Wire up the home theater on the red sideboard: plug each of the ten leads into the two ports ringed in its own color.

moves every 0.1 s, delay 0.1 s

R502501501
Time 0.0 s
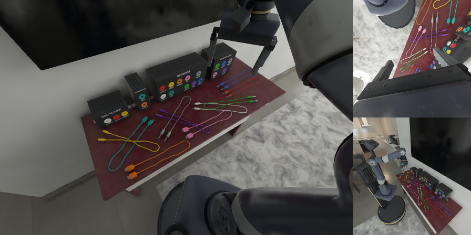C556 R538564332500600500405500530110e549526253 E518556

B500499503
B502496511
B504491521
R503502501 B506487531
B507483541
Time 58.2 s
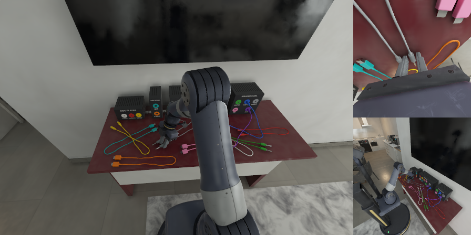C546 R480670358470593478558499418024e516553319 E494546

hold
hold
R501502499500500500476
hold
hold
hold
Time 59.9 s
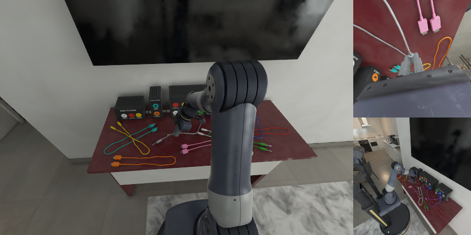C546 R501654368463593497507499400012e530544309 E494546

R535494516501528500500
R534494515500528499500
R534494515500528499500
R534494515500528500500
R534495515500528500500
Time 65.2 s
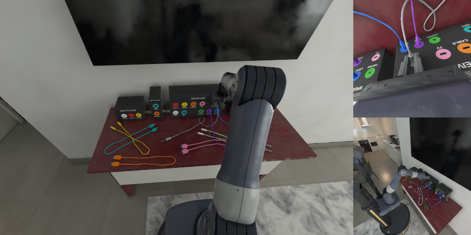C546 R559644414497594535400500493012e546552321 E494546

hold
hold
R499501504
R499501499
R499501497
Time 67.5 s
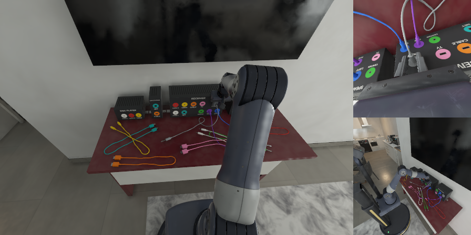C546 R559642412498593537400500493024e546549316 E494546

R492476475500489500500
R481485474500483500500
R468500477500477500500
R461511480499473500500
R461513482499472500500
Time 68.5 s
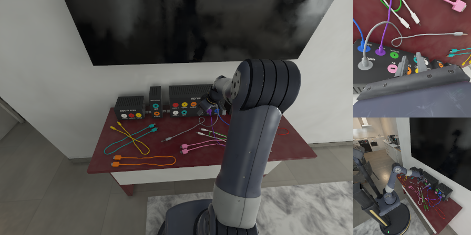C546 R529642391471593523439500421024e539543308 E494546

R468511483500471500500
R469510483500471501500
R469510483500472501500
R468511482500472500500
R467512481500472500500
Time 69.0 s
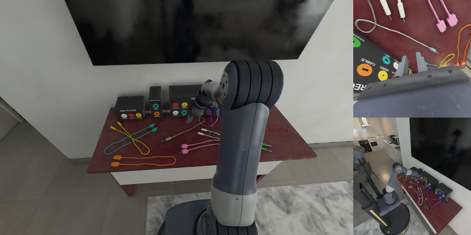C546 R511647382463593505488500401024e534545312 E494546

R465512480500472500500
R463513480500472500500
R465516482500476500500
R471518486500484500500
R480516491499491501500
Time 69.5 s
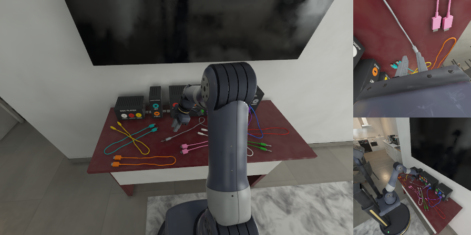C546 R492654372466593486537500407024e524549316 E494546

R489512495
R495507498
R498503499501500500500
R499502499
hold
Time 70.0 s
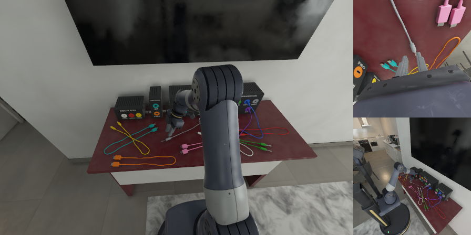C546 R487659370466593484542500409024e522551318 E494546

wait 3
R501500499
hold
R501500500
hold
hold
R501502499
R501506497500499500500
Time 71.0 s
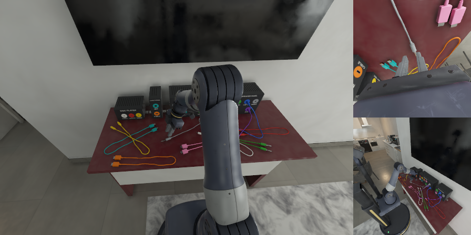C546 R487659370466593484542500409024e522551318 E494546

R501511495500498500500
R500515495500498500500
R500518496
R501517498
R501515499
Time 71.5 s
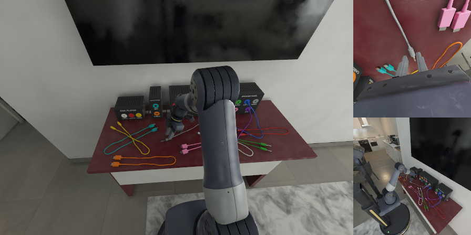C546 R487666369466593483544500410024e521554321 E494546

R501511499
R500507499
hold
hold
R501502499500500500476
hold
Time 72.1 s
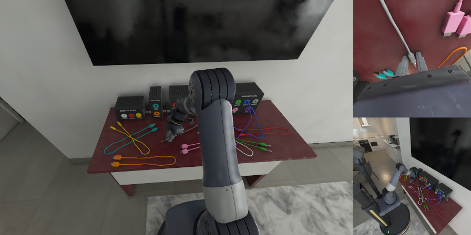C546 R487670369466593483544500410024e521555323 E494546

hold
hold
hold
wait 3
R503492501
R508482502500501500500
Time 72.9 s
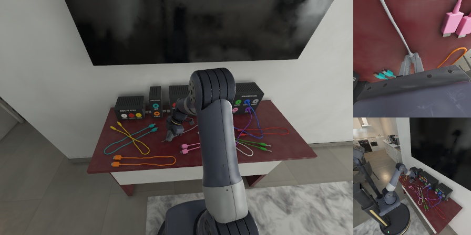C546 R488669369466593483544500410012e521554322 E494546

R521476504500506500500
R534476506500512500500
R546480509500516500500
R553486510500519500500
R557490510500521500500
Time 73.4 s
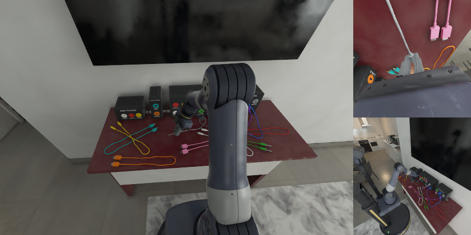C546 R504658372464593490526500403012e533548316 E494546

R557492510500523500500
R558493510500524500500
R557493509500524499500
R556494509500525499500
R555494510500526500500
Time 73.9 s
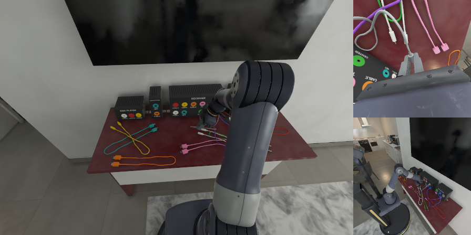C546 R535653378463593507481500402012e546545311 E494546

R556494510500526500500
R556495509500526499500
R557495509500526499500
R558495510500527499500
R558495510500527500500
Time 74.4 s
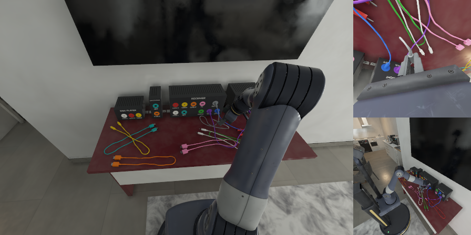C546 R566649384471593523436499423013e557546309 E494546

R557495510501526500500
R557494510501524499500
R558494510500524499500
R558494512500523500500
R557494514500522500500
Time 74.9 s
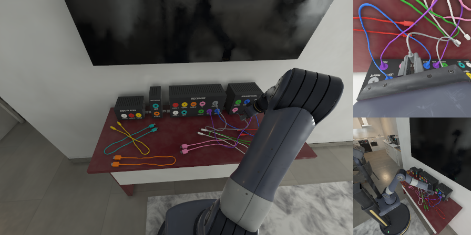C546 R598646390485593534408499461013e568551310 E494546

R556494518500520499500
R551495523500518499500
R534499529500513499500
R515503531501507499500
R502503523501503499500
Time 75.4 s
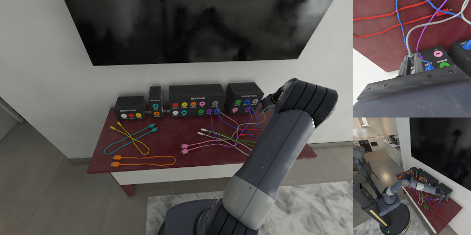C546 R623644403496593537400499492013e577564318 E494546

R499501513
R499500506
R499501503
hold
R499500500
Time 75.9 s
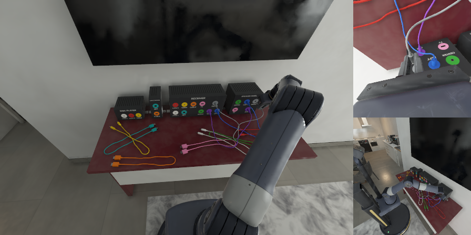C546 R623644409498593537400500493013e578567321 E494546

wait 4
R499500499
hold
R499500499
R499500499
hold
hold
R499500500
R499499502
R499499504
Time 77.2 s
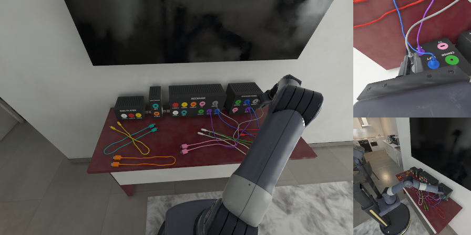C546 R622644409498593537400500493013e577567321 E494546

R500500505
R500500505
R499500504
R499501504
R499501505
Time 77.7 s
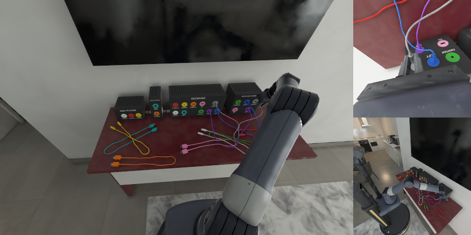C546 R622644412498593537400500493013e578569323 E494546

R499500506
R499500505
R499500505
R499500506
R499500507
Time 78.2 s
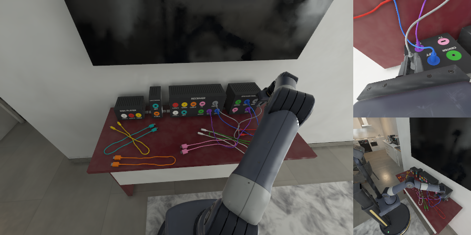C546 R622644415498593537400500493013e578572325 E494546

R499500507
R499500507
R498500508
R498500510502500500500
R498500512
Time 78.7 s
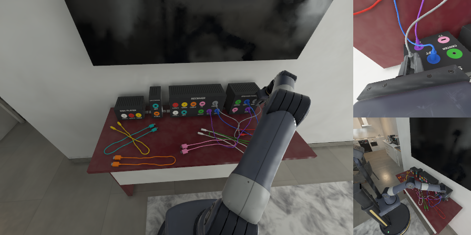C546 R622644417497593536400500493013e578574327 E494546

R499500514
R498500515
R498500513
R498500511
hold
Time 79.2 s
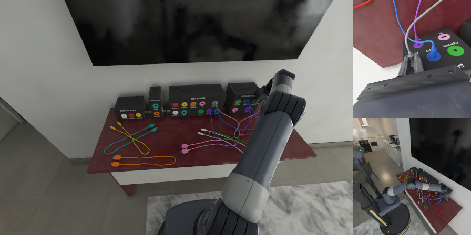C546 R622644419497593536400499493013e579577329 E494546

hold
R499500503
R499500497
R499500496
hold
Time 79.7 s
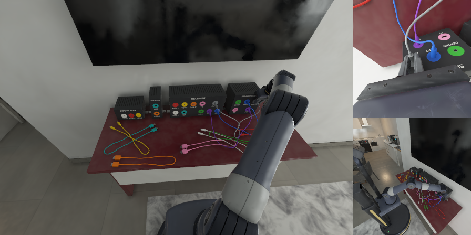C546 R622644418498593538400500493013e578574327 E494546

hold
R499500499500500500500
hold
hold
R500500498
R499500499
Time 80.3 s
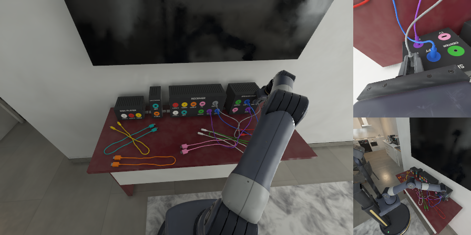C546 R622644419498593538400500493013e578574327 E494546

hold
hold
hold
R500500499500500500513
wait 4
R499495494
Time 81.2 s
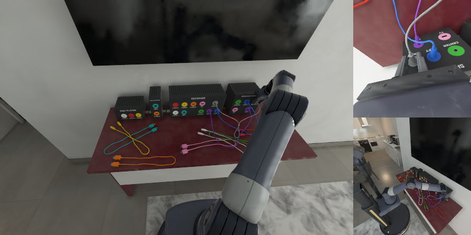C546 R622644419498593538400500493026e578575327 E494546

R500486488500499501500
R496478480500500500500
R489476473500503500500
R475482470500505500500
R461494469500507500500
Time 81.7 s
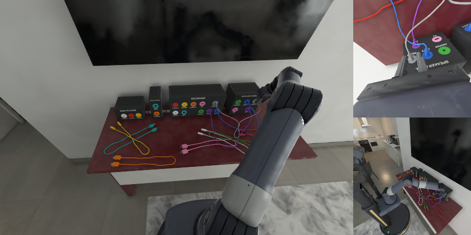C546 R617634408499593538400500497026e572560317 E494546

R450503473499508500500
R445506478499509500500
R444508484500509500500
R443508488500510501500
R442508490500511501500
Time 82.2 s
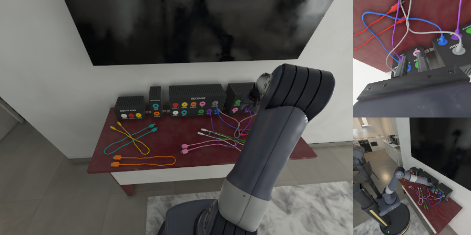C546 R588637397505593538401500514026e555545307 E494546

R442508492500511500500
R442508492499511500500
R442509493499512501500
R443509494500512501500
R443508495500512501500
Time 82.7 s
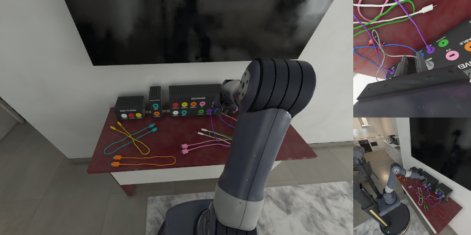C546 R556641393514593535407500535026e540540304 E494546

R443508495500513501500
R443508494500513501500
R442508494500513500500
R443508495500512500500
R442509495500512501500
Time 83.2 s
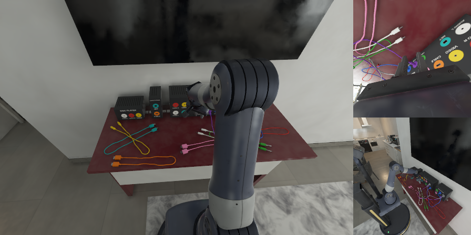C546 R525645390522593531417501556026e526542306 E494546

R444509495500512501500
R443509495500512501500
R443508495500511501500
R443508494500510501500
R443508494500510500500
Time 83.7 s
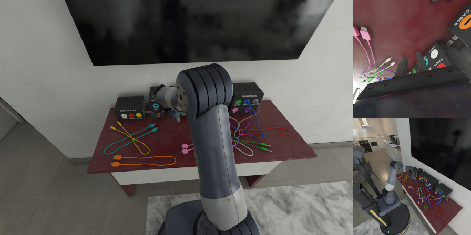C546 R493649387527593526431500573026e510549311 E494546

R443509494500509500500
R444509495500508501500
R452512496500506501500
R465517499500504500500
R483517502500503500500
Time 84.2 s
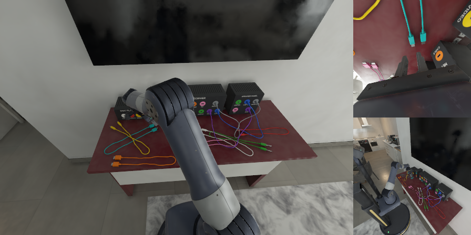C546 R466655385531593522442501582026e494561316 E494546

R497513502
R503507502501500501500
R503504501
hold
hold
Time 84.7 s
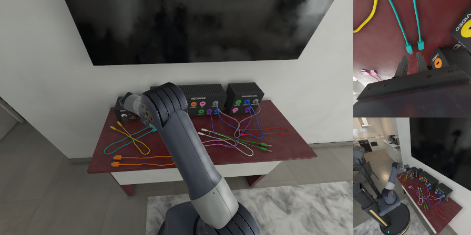C546 R465659386531593522443500582026e492563317 E494546

hold
hold
R502500499
R503500499
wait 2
R501501499
R502506498500502500500
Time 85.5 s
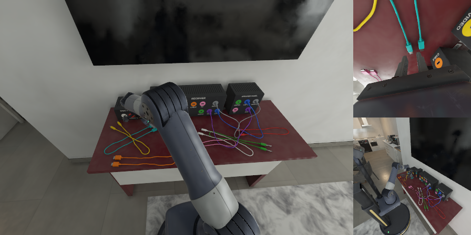C546 R465659386531593522443500582026e492563317 E494546

R503511497500504500500
R503515497500503500500
R502518498500502500500
R501517499
R501514499
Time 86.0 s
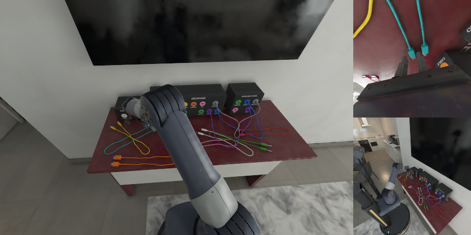C546 R466667385532593520447500585026e491566320 E494546

R501510499
R501507499
hold
hold
R501503499499500501475
hold
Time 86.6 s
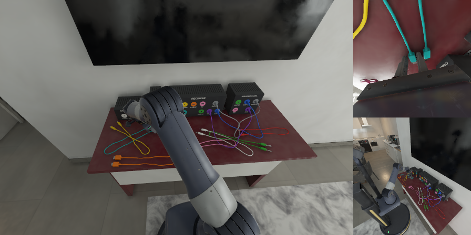C546 R466669385532593520447500585025e490567320 E494546

R501503500500500500500
hold
hold
hold
R502492500
R505481500500498500500
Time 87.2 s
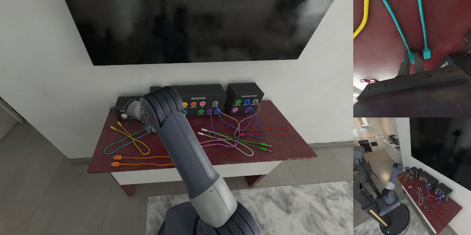C546 R466669385532593520447500585015e491567320 E494546

R514471502500491500500
R524470505500483500500
R535477507500477500500
R542488508500473500500
R544495509500471500500
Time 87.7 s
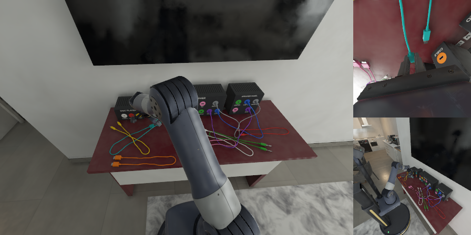C546 R478656388525593528425500567015e503554314 E494546

R544498508500471500500
R542500507500472500500
R543501508501471500500
R546504509501471500500
R545507512500474499500
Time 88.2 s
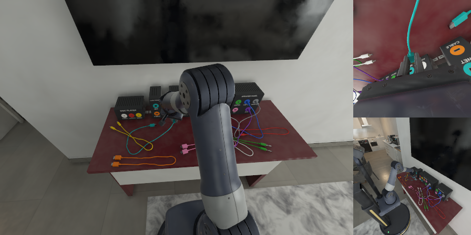C546 R502656393506593537402499518015e520547312 E494546

R530509520500481499500
R512508527500489499500
R502505522500495499500
R500502513
R500501506
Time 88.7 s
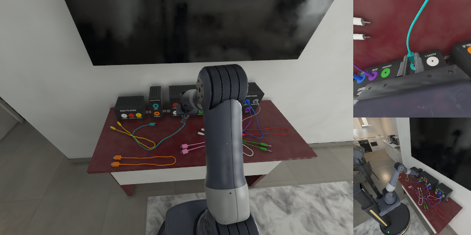C546 R512659404498593537400500493015e525551320 E494546

R500501503
hold
R501500500
hold
hold
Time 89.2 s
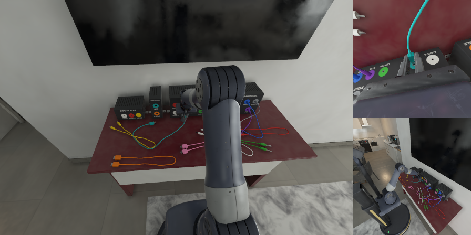C546 R512659405498593537400501493015e525552320 E494546

hold
hold
hold
R500501500500499501500
R501502501
